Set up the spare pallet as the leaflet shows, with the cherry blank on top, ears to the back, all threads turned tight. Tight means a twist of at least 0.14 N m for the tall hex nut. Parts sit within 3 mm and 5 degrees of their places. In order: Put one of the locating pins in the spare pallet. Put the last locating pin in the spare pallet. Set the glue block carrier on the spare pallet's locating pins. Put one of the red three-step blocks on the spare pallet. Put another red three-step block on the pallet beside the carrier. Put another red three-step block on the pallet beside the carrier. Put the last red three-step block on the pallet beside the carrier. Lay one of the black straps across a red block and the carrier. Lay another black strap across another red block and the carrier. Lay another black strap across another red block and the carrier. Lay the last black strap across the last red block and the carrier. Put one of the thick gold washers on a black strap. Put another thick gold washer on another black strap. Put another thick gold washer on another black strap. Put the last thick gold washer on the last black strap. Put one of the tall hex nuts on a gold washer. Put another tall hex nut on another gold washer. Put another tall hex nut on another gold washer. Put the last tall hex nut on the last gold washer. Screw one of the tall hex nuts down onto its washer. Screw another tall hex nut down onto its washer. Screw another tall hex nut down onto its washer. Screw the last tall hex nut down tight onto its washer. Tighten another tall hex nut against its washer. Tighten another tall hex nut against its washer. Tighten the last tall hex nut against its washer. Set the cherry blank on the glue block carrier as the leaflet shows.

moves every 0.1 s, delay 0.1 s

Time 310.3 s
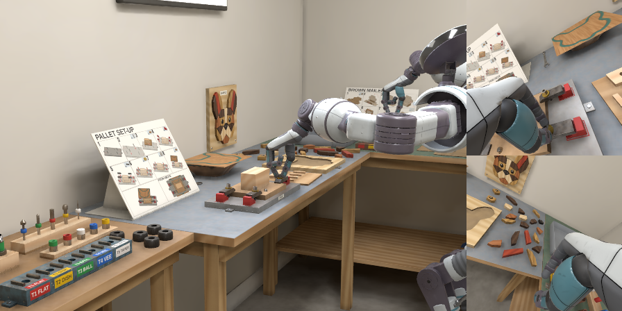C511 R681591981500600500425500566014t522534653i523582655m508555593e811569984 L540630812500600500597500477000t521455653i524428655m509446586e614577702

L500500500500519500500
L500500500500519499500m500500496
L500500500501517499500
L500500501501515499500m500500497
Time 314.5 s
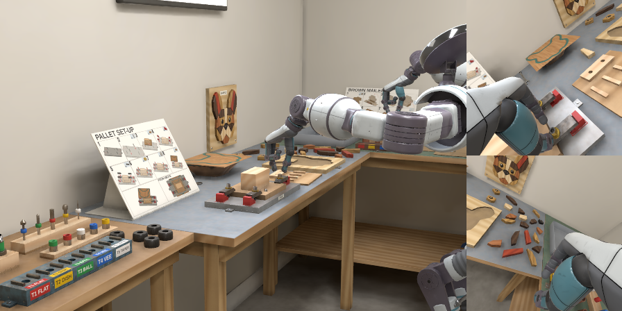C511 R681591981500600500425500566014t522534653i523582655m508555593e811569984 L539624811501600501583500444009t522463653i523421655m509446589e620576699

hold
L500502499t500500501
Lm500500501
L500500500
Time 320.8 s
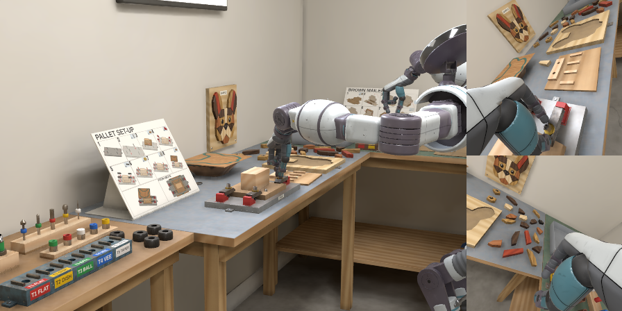C511 R681591981500600500424500566014t522534653i523582655m508555593e811569984 L539629812500600500535500407009t518462650i526419657m509446591e617577700

L499488500500496500500t500497500
L500488499500488500500
L500491498500482499500t500498501i500501500
L498494497500479499500
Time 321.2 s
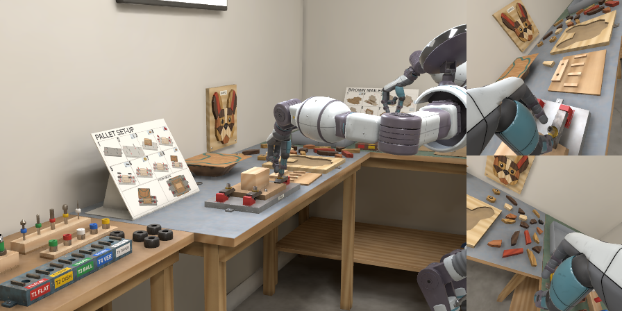C511 R681591981500600500425500566014t522534653i523582655m508555593e811569984 L539626812500600500542500409011t521464652i524420656m509446593e618577700

L497497497500482500500t501499501i499501499
L497501498500488500500i499501499
L499503499
L499502499500498501500
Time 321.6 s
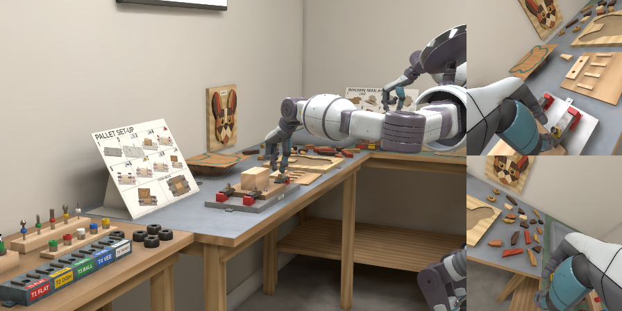C511 R681591981500600500425500566014t522534653i523582655m508555593e811569984 L538624811501600500563500422009t521463653i523421655m509446593e619575699

L500501500
L500500500
hold
L500500500500498500500
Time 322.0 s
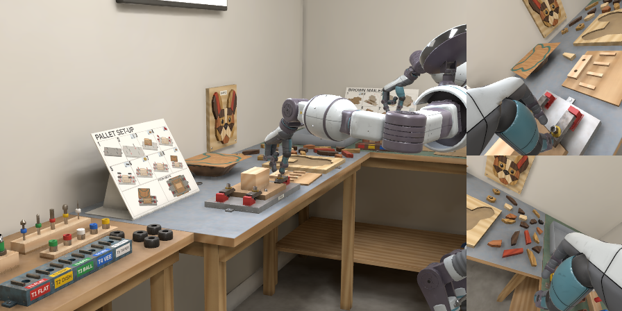C511 R681591981500600500425500566014t522534653i523582655m508555593e811569984 L538625811500600500564500423009t521463653i523422655m509446593e620575699

L500500500500492500500
L500500500500484500500e500502500
L501500500500477500500
L501499501500475500500
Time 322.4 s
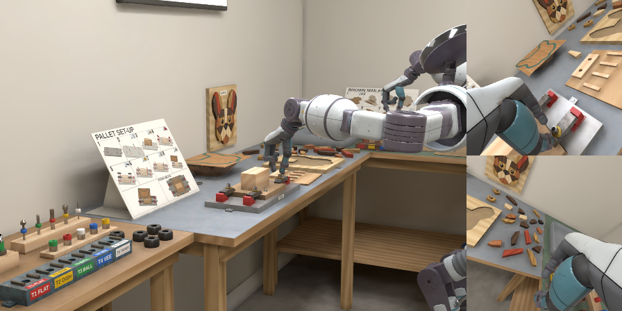C511 R681591981500600500425500566014t522534653i523582655m508555593e811569984 L538625811500600500573500431009t521463653i523422655m509446593e620575699

L501500501499480500500
L501501502499488500500
L503504502500495500500
L505507502
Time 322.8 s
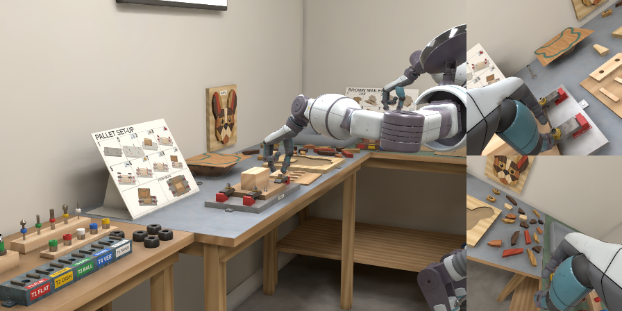C511 R681591981500600500425500566014t522534653i523582655m508555593e811569984 L538625811501600500589499454009t521463653i523422655m509446593e618575700

L505509502
L503509502
L500508501
L500506500
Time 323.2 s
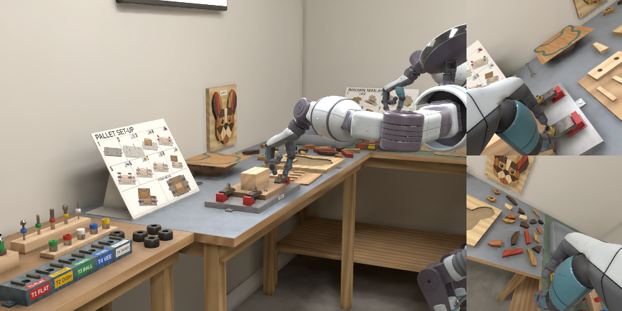C511 R681591981500600500425500566014t522534653i523582655m508555593e812569984 L540628812501600500589500455009t521463653i523422655m509446593e619575700

hold
hold
hold
Lt500497500i500502500
Lt500495500i501504500
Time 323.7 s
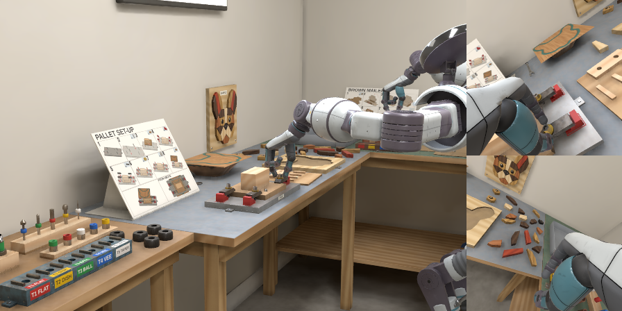C511 R681591981500600500425500566014t522534653i523582655m508555593e812569984 L540630812501600500589499455009t521463653i523422655m509446593e619575700

Li501504500
Lt500496500i501505500
Lt500496500i499500500
Lt500496500
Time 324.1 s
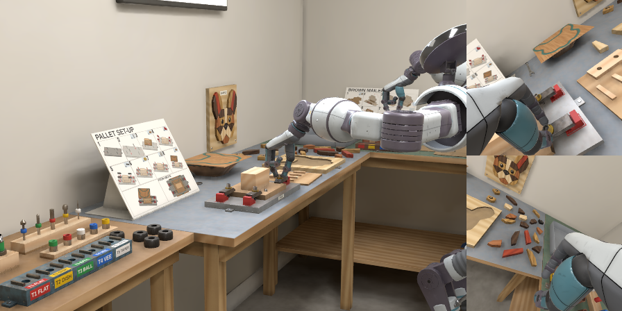C511 R681591981500600500425500566014t522534653i523582655m508555593e812569984 L540630812501600500589499455002t522458653i524425655m509446593e619575700

Lt500494498i501508498m500500499
L500500500500501500500t502482493i504522492m500500496
L499500500500508500500t502480492i504524491
L499499500500515500500t502485495i503518494m500500496e504504497
